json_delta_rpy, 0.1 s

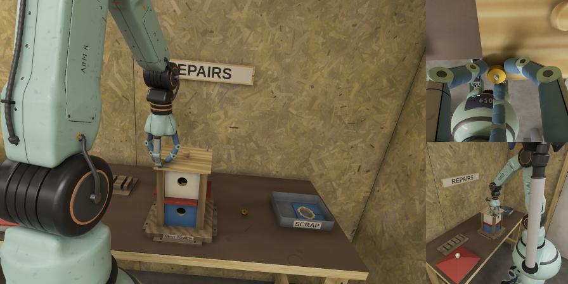R 335 -77 267, 0 0 -100, -53 -85 0, 30, tips 0 -24 146, 21 8 146, -18 15 146. Base. Camera -339 -224 610, 93 -1 -37, 3 -100 9

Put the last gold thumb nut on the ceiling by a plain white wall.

{"arm": {"grip": 0.26, "index": {"index_x": -0.5, "index_y": -0.3, "index_z": 1.0}, "middle": {"middle_x": -0.2, "middle_y": -1.3, "middle_z": -0.1}}}
